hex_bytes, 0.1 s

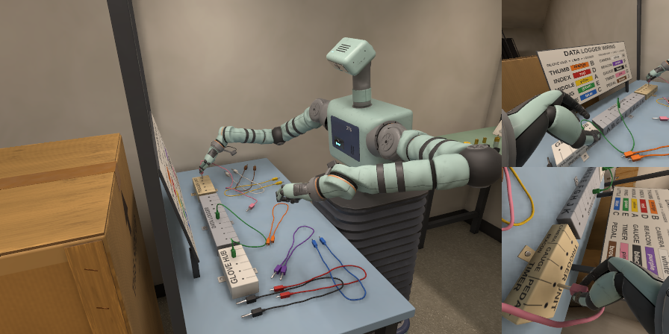R -257 613 1395, -63 76 17, -26 0 -97, 3, tips 14 28 105, 14 50 105, 6 38 53. L 79 478 841, -20 77 60, 98 21 5, 14, tips 13 -20 104, 13 -58 105, 5 -36 62. Base. Camera 1535, -2 40 92, 100 5 0

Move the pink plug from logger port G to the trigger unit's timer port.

8187F68138037ED7FFFFF800800800800800800800800800800800800800800800D23800800800800800800800800800800800800
